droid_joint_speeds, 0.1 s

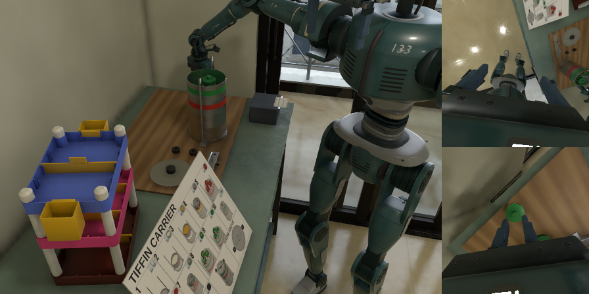R joints 57 100 -114 56 -52 52 -65, 94 -761 79, -10 -2 -99, -13 99 0, 28. L joints 153 10 -111 77 -29 100 -120, 352 16 587, 0 0 -100, 0 -100 0, 110. Torso joints 500. Base. Camera 1080 488 916, -53 -61 -60, -75 66 -1

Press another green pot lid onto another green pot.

[0.00, -0.01, -0.02, -0.03, 0.03, 0.01, -0.03, 0.75, 0.00, -0.01, 0.00, -0.01, 0.00, 0.00, 0.00, 0.00, 0.000, 0.000, 0.000, 0.00]
